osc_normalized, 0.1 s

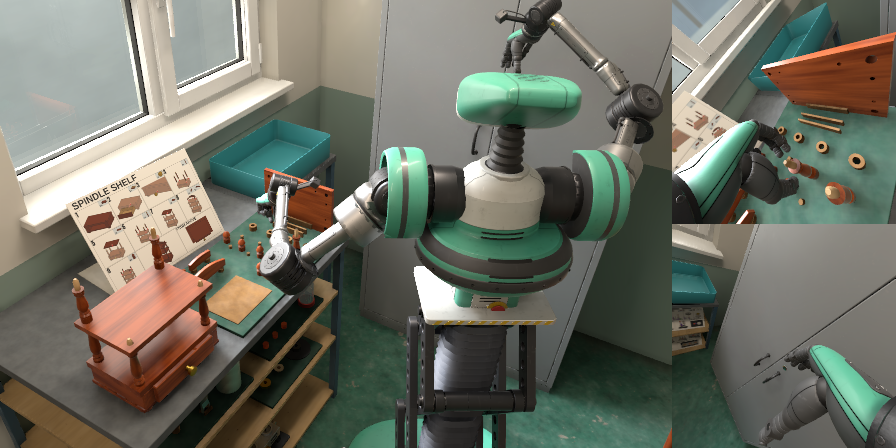R 556 -169 570, 0 0 -100, 100 0 0, 96, tips 15 -12 123, 21 106 124, 4 106 125, -13 107 122, -28 104 102. L 429 495 128, 0 0 -100, -92 -40 0, 37, tips 15 -21 124, 23 -73 126, 6 -72 125, -10 -40 66, -22 -39 60. Base. Camera -998 390 1112, 82 -4 -57, -3 -100 3

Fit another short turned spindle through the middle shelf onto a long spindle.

[0.000, 0.000, 0.000, 0.000, 0.000, 0.000, -1.00, 0.000, 0.000, 0.000, 0.000, 0.000, 0.000, 0.000, 0.000, 0.000, 0.000, 0.000, 0.000, 0.000, 0.000, 0.000, -0.002, 0.004, -0.041, 0.000, 0.000, 0.000, 0.24, 0.000, 0.000, 0.000, 0.000, 0.000, 0.000, 0.000, 0.000, 0.000, 0.000, 0.000, 0.000, 0.000, 0.000, 0.000, 0.000, 0.000, 0.000]
